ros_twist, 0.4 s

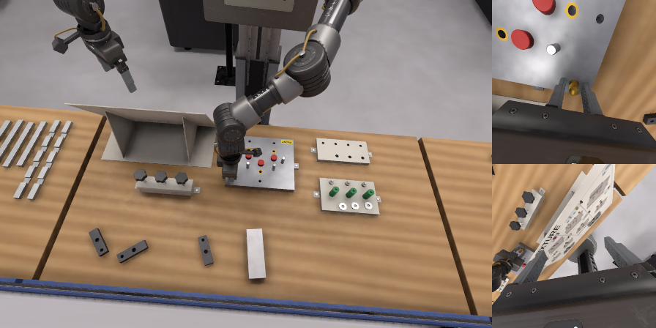R 430 -360 333, 0 0 -100, -56 -83 0, 110. L 544 -23 39, 0 0 -100, 100 6 0, 30. Base. Camera 942 57 857, -48 -4 -88, -14 99 3

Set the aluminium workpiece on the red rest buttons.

right_twist: {linear: {x: 0.000, y: 0.000, z: 0.000}, angular: {x: 0.00, y: 0.00, z: 0.00}}
right_gripper: {position: 0.110}
left_twist: {linear: {x: -0.001, y: 0.001, z: 0.114}, angular: {x: 0.00, y: 0.00, z: 0.00}}
left_gripper: {position: 0.030}
cmd_vel: {linear: {x: 0.000, y: 0.000}, angular: {z: 0.000}}
